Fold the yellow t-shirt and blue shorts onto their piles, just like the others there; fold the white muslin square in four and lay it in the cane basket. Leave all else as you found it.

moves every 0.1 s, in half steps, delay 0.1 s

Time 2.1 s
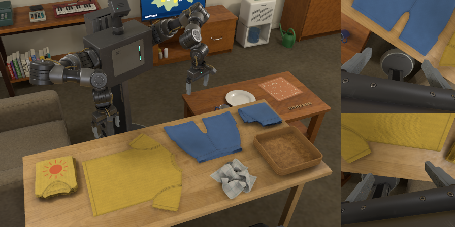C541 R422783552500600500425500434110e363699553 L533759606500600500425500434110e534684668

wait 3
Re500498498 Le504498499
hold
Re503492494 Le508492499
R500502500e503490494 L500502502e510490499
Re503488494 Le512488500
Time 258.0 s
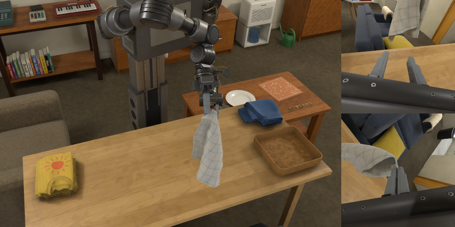C541 R533701488506571430505429429002e488615517 L545757545496527404400504506041e545751675

hold
R500500500 L500500500
hold
hold
hold
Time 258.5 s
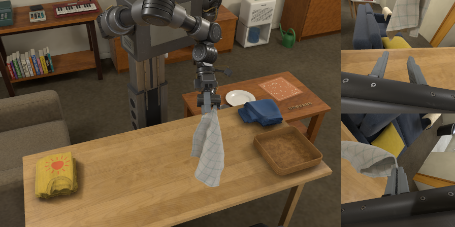C541 R533700488504571429504429429002e489613518 L544758545496526403400500504041e543751676

hold
hold
hold
hold
hold
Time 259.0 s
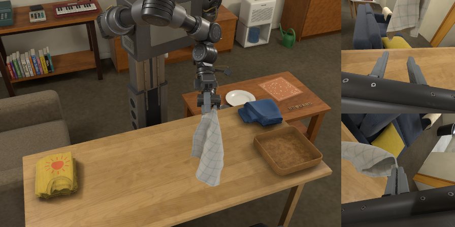C541 R533700488504571429504429429002e489613518 L544758546496526403400500504041e543751676

hold
hold
hold
hold
hold
R498500502502506500500 L496502499498500500500
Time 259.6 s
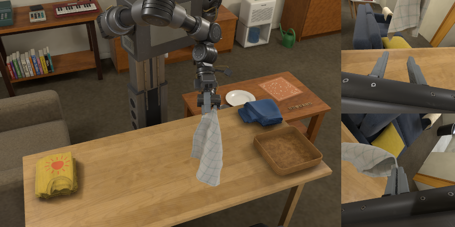C541 R533700488504571429504429429002e489613518 L544758545496526403400500504041e543751676

R498500502502512498500e512492516 L494502499496500499500
R497500504502516498500 L492504499494500501500
R497498506502518498500e519488525 L494504497494500501500
R495498505502520498500e520486529 L492504497494500501500
R495498505502520498500e521484533 L490504497494500499500
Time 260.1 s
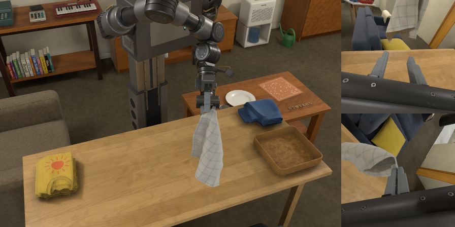C541 R532700489496572431494431428002e491612522 L543758545496522402400500504041e542751676

R493500505504522499500e521486533 L490506497494500499500
R493500505504522499500e522488531 L490506497494500501500
R495500505504524499500 L490504497492500501500
R495498505504524499500 L488506496492500501500
R493500505504526499500 L488506496492502501500
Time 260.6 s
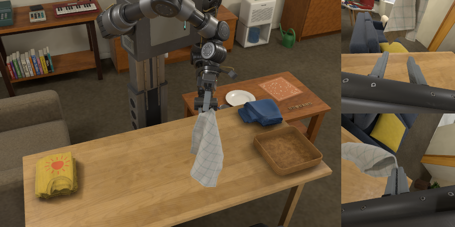C541 R531700490484574435479433429002e497609529 L540760544496516401400500504041e540750676

R493500505502526498500 L488506496492502501500
R493500505502526498500 L489506494492500499500
R495500505504526499500e516504516 L489506494492500499500
R493500507505528497500e517498525 L490506497492500501500
R493498507505528497500e514502518 L490506497492500501500
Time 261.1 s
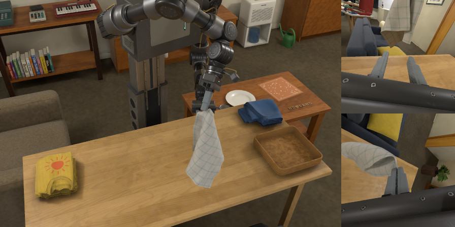C541 R529700491471577443462436433002e500611531 L537761543495509400400500505041e538750675

R493498507505526497500 L488506496492500501500
R493500505504526499500 L488506496492500501500
R493502503504526499500 L489506494492500501500
R495502505502526498500 L489506494492500501500
R495498505502524498500 L490506497492502499500
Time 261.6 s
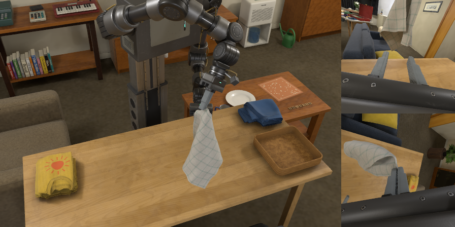C541 R528700493460579454446439442002e503614533 L534763542495501400400500505041e537751674

R495498507502522498500e511506508 L490506499492502499500
R493500505504522499500e512500514 L490504497494500501500
R495500505504522499500 L490504497494500501500
R495500503502520498500 L492504497494500499500
R495500503502518498500 L492504497494500499500
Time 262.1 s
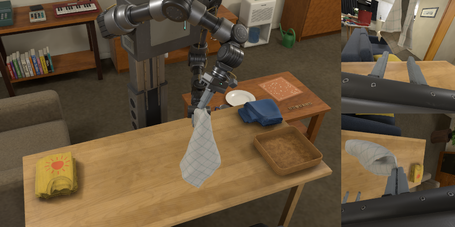C541 R527700495453581465435441452002e506616535 L532764541495495400400500505041e536751672

R495500503502516498500 L493504495494500501500
R495500503502514498500 L494504497
L496502499498500500500
R498500502500504500500
hold
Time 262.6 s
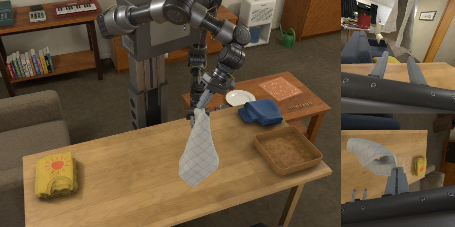C541 R526700495450582471429443459002e507618534 L531765540495491401400500505041e535751670

hold
hold
hold
R500498500
hold
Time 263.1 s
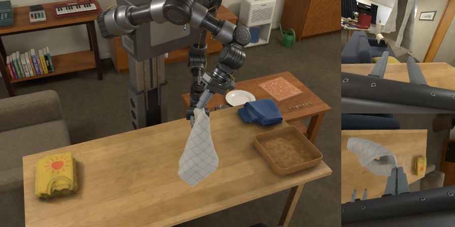C541 R526700495450582471429443459002e507618534 L531765540495491401400500505041e535751670

hold
R500500500
hold
hold
hold
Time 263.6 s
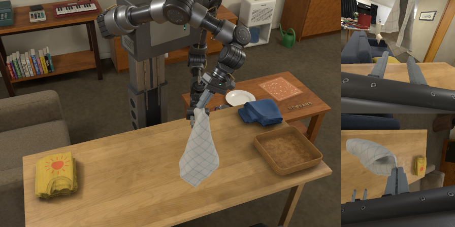C541 R526700495450582471429443459002e507618534 L531765540495491401400500505041e535751670

hold
hold
hold
hold
hold
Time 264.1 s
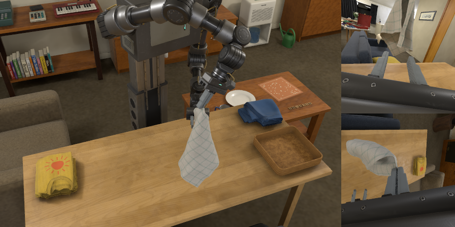C541 R526700495450582471429443459002e507618534 L531765540495491401400500505041e535751670

hold
hold
hold
hold
hold
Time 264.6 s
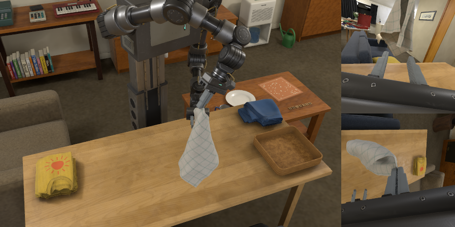C541 R526700495450582471429443459002e507618534 L531765540495491401400500505041e535751670

hold
hold
hold
hold
hold
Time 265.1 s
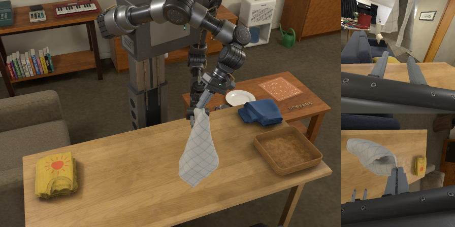C541 R526700495450582471429443459002e507618534 L531765540495491401400500505041e535751670

hold
hold
hold
hold
hold
L498498498500500500496
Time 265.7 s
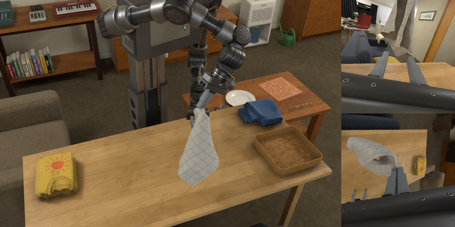C541 R526700495450582471429443459002e507618534 L531765540495491401400500505041e535751670

L496492487498496500500
L494484475498492500495
L493478465496488499500
L494476461496484501496
L494476455496482501500
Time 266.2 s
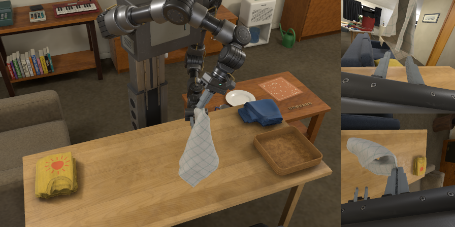C541 R526700495450582471429443459002e507618534 L530762535501489401400501499030e531751667

L496478455496482499500
L498486471e486500470
L497494490e516506488
L502498498500498500497e529508496
L503492482498492500500e507502479
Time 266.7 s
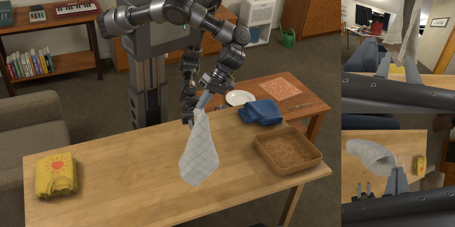C541 R526700495450582471429443459002e507618534 L529758527510487401401501490027e526751658

L501488466496488501500e490498458
L499488467496490501500e506502460
L498494484500494500500e536506475
Le555508484
L504500503e559506482
